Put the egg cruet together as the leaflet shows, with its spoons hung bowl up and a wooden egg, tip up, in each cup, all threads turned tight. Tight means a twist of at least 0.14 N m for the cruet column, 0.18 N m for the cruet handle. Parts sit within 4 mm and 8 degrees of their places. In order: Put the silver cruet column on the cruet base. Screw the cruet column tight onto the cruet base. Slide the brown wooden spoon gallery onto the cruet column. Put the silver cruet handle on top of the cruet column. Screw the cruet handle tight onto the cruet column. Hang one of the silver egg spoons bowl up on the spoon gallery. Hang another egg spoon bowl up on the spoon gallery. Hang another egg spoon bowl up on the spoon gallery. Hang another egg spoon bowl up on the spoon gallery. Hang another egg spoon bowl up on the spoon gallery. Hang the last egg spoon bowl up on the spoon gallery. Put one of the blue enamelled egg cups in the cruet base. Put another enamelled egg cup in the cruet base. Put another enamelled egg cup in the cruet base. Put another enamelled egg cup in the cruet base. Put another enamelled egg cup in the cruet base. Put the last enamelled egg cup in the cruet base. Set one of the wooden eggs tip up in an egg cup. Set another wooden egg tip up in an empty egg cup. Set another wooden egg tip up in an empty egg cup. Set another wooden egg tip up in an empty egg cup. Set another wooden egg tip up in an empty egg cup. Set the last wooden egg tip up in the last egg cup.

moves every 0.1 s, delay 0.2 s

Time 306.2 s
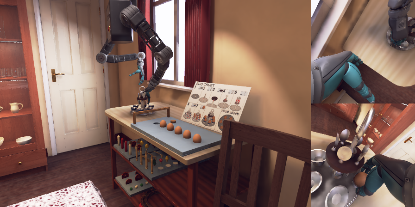C512 R474594686500600500401500515053t515513624i524581626m506581625r490540564e512497613 L451550740431571491430430484096t515512623i521394624m504394625r487393622e378499746

R504474501500504500500
R509467502500509500500
R522472504500513500500
R535482505500515500500
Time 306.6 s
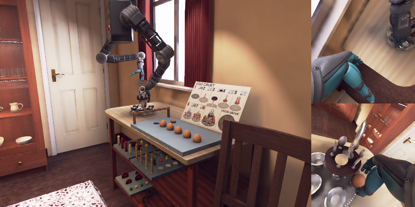C512 R475588687500600500401500517054t515512624i524582626m506582625r490540566e514495611 L451550740431571491430430484096t515512623i521394624m504394625r487393622e378499746

R545491500499517500500
R548496491499519500500
R544499474500520500500
R535500460500520500500
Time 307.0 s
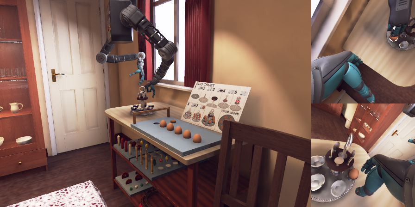C512 R488579687500600500407500537054t515512624i524582626m506582625r490540566e518490603 L451550740431571491430430484096t515512623i521394624m504394625r487393622e378499746

R523500449500519500500
R516499446500519500500e489479444
R510499444500520500500
R507499444500520500500
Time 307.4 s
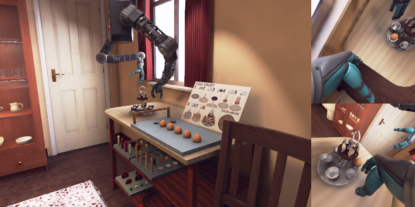C512 R503578672500600500422500562054t515512624i524582626m506582625r490540566e517485584 L451550740431571491430430485096t515512623i521394624m504394625r487393622e378499745

R504499444500520500500
R504499444500520500500
R504499443500520500500
R503499443500520500500
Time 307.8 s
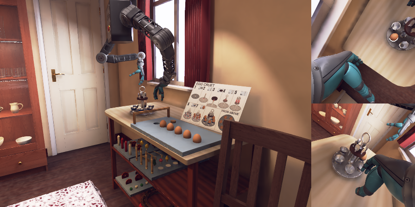C512 R505578652500600500439500580054t515512624i524582626m506582625r490540566e508475562 L451550740431571491430430485096t515512623i521394624m504394625r487393622e378499745

R503499443500520500500
R504500444500519500500
R504500444500519500500
R503501445500520500500
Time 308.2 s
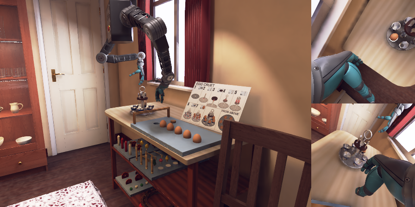C512 R506577625500600500469500595054t515512624i524582626m506582625r490540566e497462547 L451550740431571491430430485096t515512623i521394624m504394625r487393622e378499745

R503501446500519500500
R504501449500518500500
R504502451500517500500
R503504452500517500500
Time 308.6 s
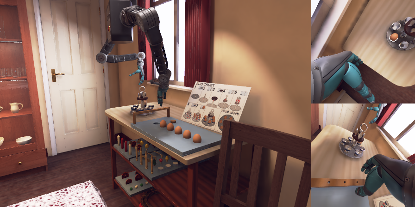C512 R507577605500600500493500600054t515512624i524582626m506582625r490540566e488452540 L451550740431571491430430485096t515512623i521394624m504394625r487393622e378499746

R504507451500518499500
R505509448499519499500
R504513450499519499500
R504520460500517500500
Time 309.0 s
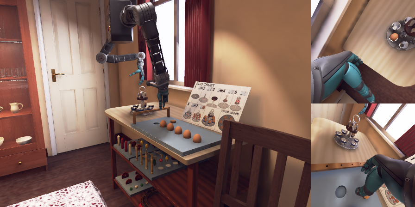C512 R508579581500600500521500598054t515512624i524582626m506582625r490540566e484447537 L451550740431571491430430484096t515512623i521394624m504394625r487393622e378499746

R502524474500513500500
R501522487500508500500
R500515495
hold
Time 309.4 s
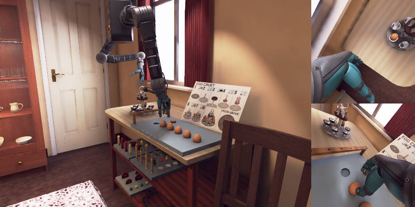C512 R509586564500600500543500590054t515512624i524582626m506582625r490540566e482452538 L451550740431571491430430484096t515512623i521394624m504394625r487393622e378499746

R500501500499501500500
hold
R500500500
R501502499
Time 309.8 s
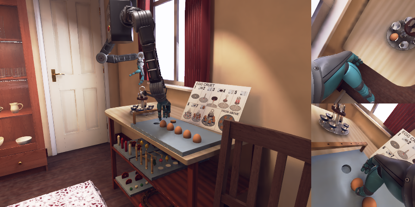C512 R509590563500600500546500589054t515512624i524582626m506582625r490540566e482455538 L451550740431571491430430484096t515512623i521394624m504394625r487393622e378499746

R502505497
R503511497
R502519499
R501522500t500511500i500489500m500489500
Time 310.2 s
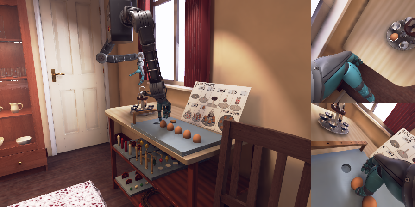C512 R509591562500600499547501588054t515512624i524582626m506582625r490540566e482456539 L451550740431571491430430484096t515512623i521394624m504394625r487393622e378499746

R500518500t500512500i500488500m500488500
R500511500t500504500i500496500m500496500
Rt500505499i500498499m500498499r500500499
Rt501505499r500500497
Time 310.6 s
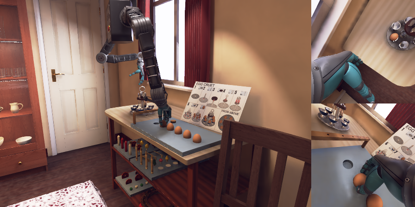C512 R510598562500600500547500588043t515517625i524576626m506576625r490540566e481464541 L451550740431571491430430484096t515512623i521394624m504394625r487393622e378499746

Rt501506499i500497499
Rm500498500r500500497
Ri499497500r500500497
hold
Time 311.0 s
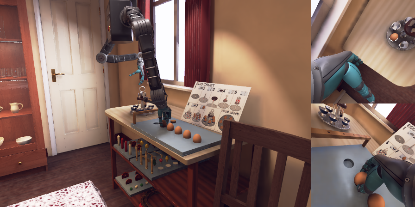C512 R510600562500600500547501588036t515521624i524573625m506572625r490540563e481466542 L451550740431571491430430484096t515512623i521394624m504394625r487393622e378499746

Rr500501498
hold
R500497500
R500492500
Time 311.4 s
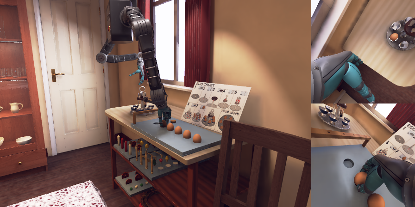C512 R510600562500600500547501588036t515521624i523573626m506572625r490541560e481466542 L451550740431571491430430484096t515512623i521394624m504394625r487393622e378499746

R499483502500501499500
R497473506500505499500
R494468513501509500500
R490470522501512500500
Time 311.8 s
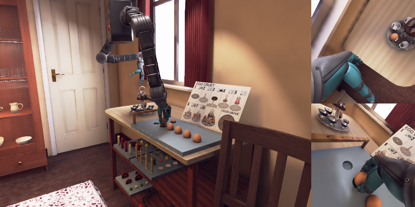C512 R510595562501600499548500588036t515521624i523573626m506572625r490541560e481462540 L451550740431571491430430484096t515512623i521394624m504394625r487393622e378499746

R487474529500514500500
R484477533500514500500
R485479533500514500500t499504499r499500499
R484481535500515500500
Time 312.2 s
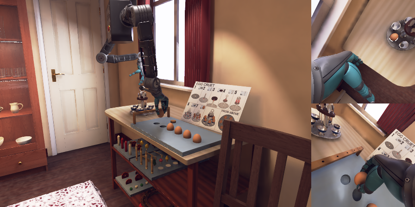C512 R506584570500600500561500579036t515522624i523573626m506572625r490541560e481449537 L451550740431571491430430485096t515512623i521394624m504394625r487393622e378499746

R481482540500516500500
R478485544500517500500
R476491546500518500500
R476498547499518500500
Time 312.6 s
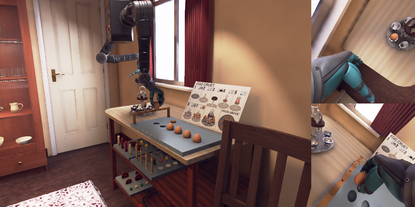C512 R498575588500600500578500562036t514521624i523573626m506572625r489541559e482444536 L451550740431571491430430484096t515512623i521394624m504394625r487393622e378499746

R476504548499518500500e471543504
R476508549500518500500e463551509
R476510548500518500500
R477510548500517500500
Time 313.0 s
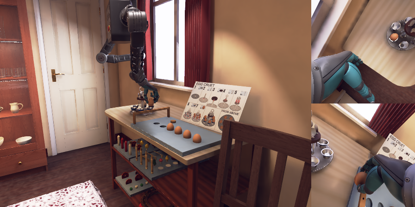C512 R489575608500600500592500540036t514521624i523573626m506572625r489541559e475456537 L451550740431571491430430484096t515512623i521394624m504394625r487393622e378499746

R477510548500517500500t501505500i500496499m500497499
R477511549500517499500
R477511549500518499500
R478512546500517500500
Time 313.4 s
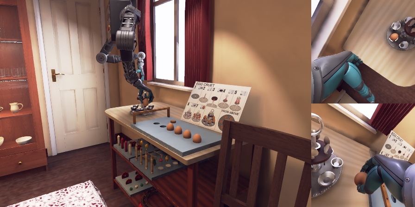C512 R480579628500600500599500515036t514521624i524572625m506572625r489541559e458478546 L451550740431571491430430484096t515512623i521394624m504394625r487393622e378499746

R481516538500515500500
R487519528500512500500
R492517516500507500500
R497512507500503500500
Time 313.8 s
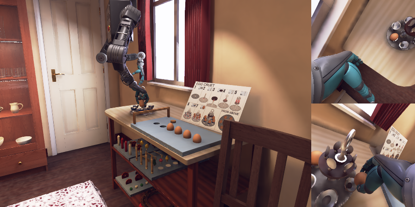C512 R471585646500600500600500492036t514521624i524572625m506571625r489541559e443496564 L451550740431571491430430484096t515512623i521394624m504394625r487393622e378499746

R499506501
R500502500
hold
hold
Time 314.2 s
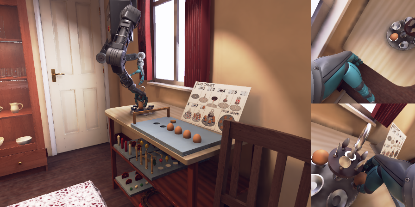C512 R470590649500600500599500488036t514521624i524572625m506571625r489541559e439500571 L451550740431571491430430484096t515512623i521394624m504394625r487393622e378499746

R499501498
R499503496
R499506496
R500508498
R500507500
R500506500
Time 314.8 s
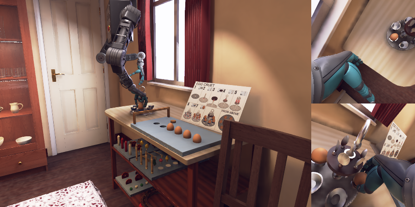C512 R470591648500600500599500488036t514521624i524572625m506571625r489541559e439500570 L451550740431571491430430485096t515512623i521394624m504394625r487393622e378499746

hold
hold
hold
R499500500500502500500t501503500i500499500m500499500
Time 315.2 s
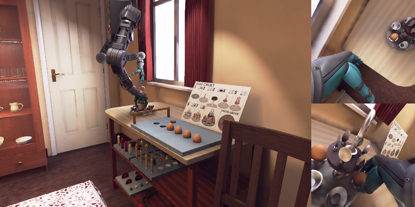C512 R470594648500600500599500488036t514521624i524572625m506571625r489541559e439500571 L451550740431571491430430484096t515512623i521394624m504394625r487393622e378499746

R499500500500503500500t500499500i500499500m500499500
Rt500498500i500502500m500502500
Rt500496500i500504500m500505500
Rt500492500i500509500m500509500r500500502
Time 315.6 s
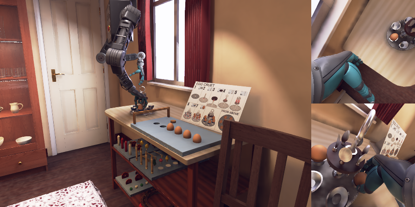C512 R470594648500600500599500486037t515520625i524572625m506571625r489541559e439500572 L451550740431571491430430484096t515512623i521394624m504394625r487393622e378499746

Rt500493500i500507500r500499504
Rt500496500m500505500r500499505
Rr501499505
R500499500i500501500
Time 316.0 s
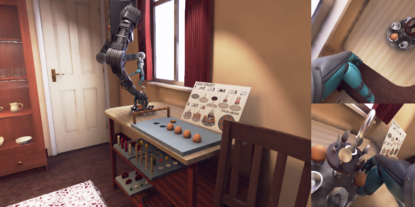C512 R470594648500600500599500485053t514512625i524581625m506580625r489541562e439500572 L451550740431571491430430484096t515512623i521394624m504394625r487393622e378499746

R501493500t501500500
R501486499r500500501
R502475497500498500500
R504467493500495500500e509487478
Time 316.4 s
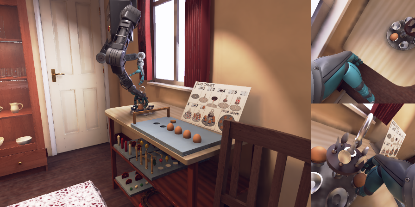C512 R470592648500600500599500485055t515512625i524581625m506581625r490540566e439500572 L451550740431571491430430484096t515512623i521394624m504394625r487393622e378499746

R510470481500492500500
R517481468500491500500
R522491457500490500500
R526496452500489500500
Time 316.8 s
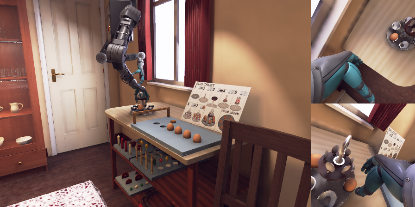C512 R472580643500600500600500493055t515512625i524582625m506581625r490540566e442495563 L451550740431571491430430484096t515512623i521394624m504394625r487393622e378499746

R527497449500488500500
R527498448500488500500
R527499448500488500500
R527499448500488500500
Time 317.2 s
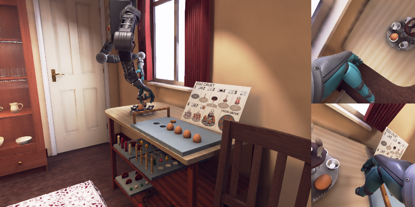C512 R482578622500600500600500510055t515512625i524582625m506581625r490540566e456479547 L451550740431571491430430485096t515512623i521394624m504394625r487393622e378499746

R527499448500488500500
R527499448500488500500
R527500449500488500500
R527502449500488500500
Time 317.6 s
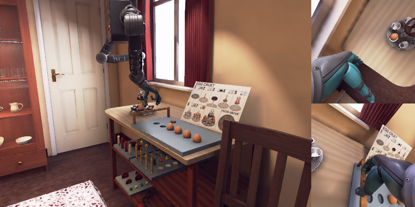C512 R493577600500600500596500527055t515512625i524582625m506581625r490540566e470460538 L451550740431571491430430485096t515512623i521394624m504394625r487393622e378499746

R527504448500488500500
R527505449500488500500
R527506449500488500500
R527506450501488500500
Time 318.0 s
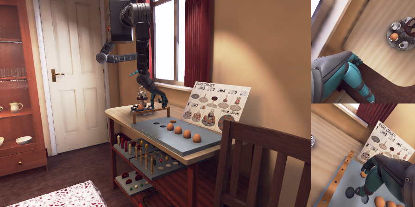C512 R504578579500600500590500544055t515512625i524582625m506581625r490540566e480447536 L451550740431571491430430485096t515512623i521394624m504394625r487393622e378499746

R525506451500488500500
R524507454500489500500
R520513461500490500500
R515520470500491500500
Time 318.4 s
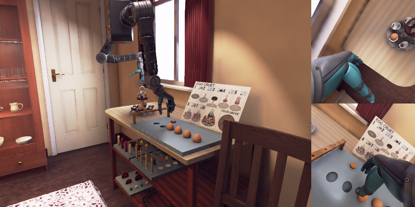C512 R515581557500600500581500558055t515512625i524582625m506581625r490540566e482445536 L451550740431571491430430485096t515512623i521394624m504394625r487393622e378499746

R508522482500494501500
R503519492500497501500
R501511498
R500505500
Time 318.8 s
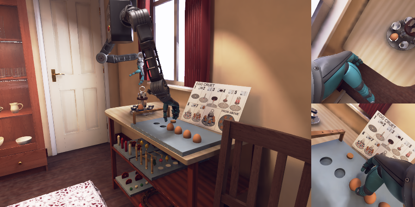C512 R520588546500600500575500567055t515512625i524582625m506581625r490540566e479455537 L451550740431571491430430484096t515512623i521394624m504394625r487393622e378499746

hold
hold
R499504501
R499509501
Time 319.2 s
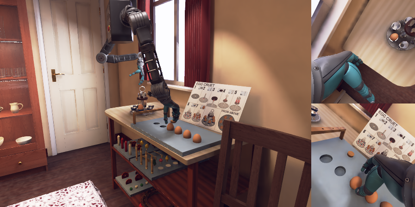C512 R520590546500600500574500567055t515512625i524582625m506581625r490540566e478458538 L451550740431571491430430484096t515512623i521394624m504394625r487393622e378499746

R499517501
R500521500t500506500i500494500m500494500
R500519501t500512500i500488500m500488500
R500513501t500512500i500488500m500489500
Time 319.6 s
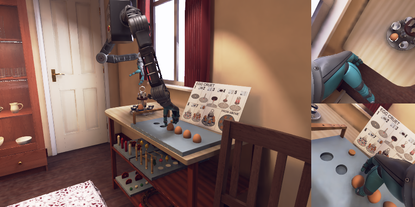C512 R520595546500600500574500567054t515512625i524581625m506581625r490540566e477462539 L451550740431571491430430484096t515512623i521394624m504394625r487393622e378499746

R501506500t500504499i500498500m500499500r500500499
Rt500505499i499499500m500500499r500500497
Rt500507498i499497499m500498499
Rt500506499r500500497
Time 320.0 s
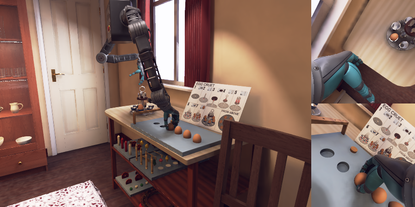C512 R520600546500600500574500567038t515520625i524573626m506573625r490540566e476469542 L451550740431571491430430484096t515512623i521394624m504394625r487393622e378499746

Ri500496499m500497500r500500497
hold
Rr500501498
Rr500501498
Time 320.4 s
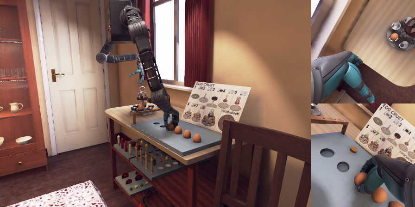C512 R520600546500600500574500567036t515521624i524572625m506572625r490540561e476469542 L451550740431571491430430484096t515512623i521394624m504394625r487393622e378499746

R500499500
R500494500
R499487501
R498476505
R496469513
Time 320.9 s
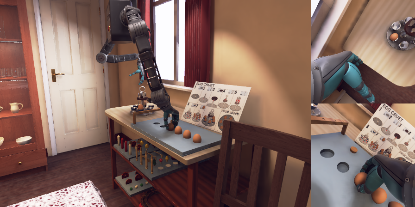C512 R520599546500600500574500567036t515521624i524572625m506572625r490541559e476468542 L451550740431571491430430484096t515512623i521394624m504394625r487393622e378499746

R492470527500501499500
R487476541
R483481549501502500500t502506499r500501500
R484482551
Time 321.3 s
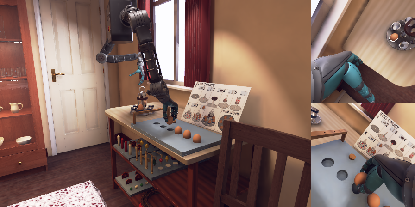C512 R518588552501600499575500566036t515521624i524572625m506572625r490541559e478454537 L451550739431571491430430485096t515512623i521394624m504394625r487393622e378499746

R484482551500502500500
R484483551500502500500
R483484551500502500500
R483485551
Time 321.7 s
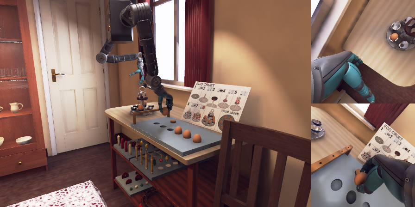C512 R512580573500600500576500565036t516521624i524572625m506572625r490542559e480446536 L451550740431571491430430485096t515512623i521394624m504394625r487393622e378499746

R483488552500501500500
R483493552500502500500e491519501
R482499553e485530503
R484504553500501500500t500506499
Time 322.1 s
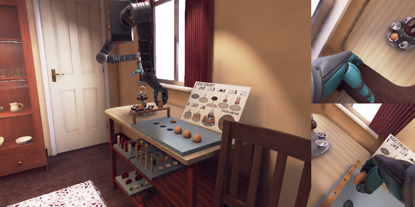C512 R505574595500600500578500563036t516521624i524572625m506572625r490542559e480447536 L451550740431571491430430484096t515512623i521394624m504394625r487393622e378499746

R482508553500502500500
R483510553
R482511553500501500500
R482511552500501500500
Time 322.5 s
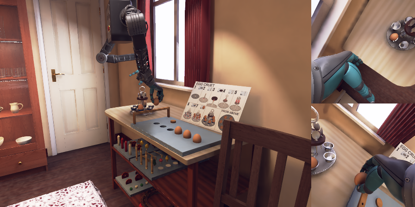C512 R499575614500600500579500561036t516521624i524572625m506572625r490542559e472462539 L451550740431571491430430484096t515512623i521394624m504394625r487393622e378499746

R482511552500502500500
R483512551
R485516545501501500500e480539532
R488519537501501500500
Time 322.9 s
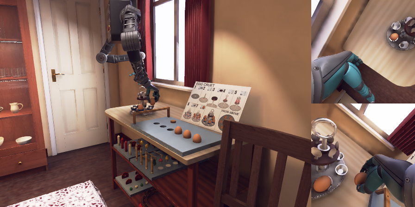C512 R493579636500600500580500559036t516521624i524572625m506572625r490542559e464482548 L451550740431571491430430484096t515512623i521394624m504394625r487393622e378499746

R492519523500501500500
R497515511
R499509502
Rt499505500m500497499
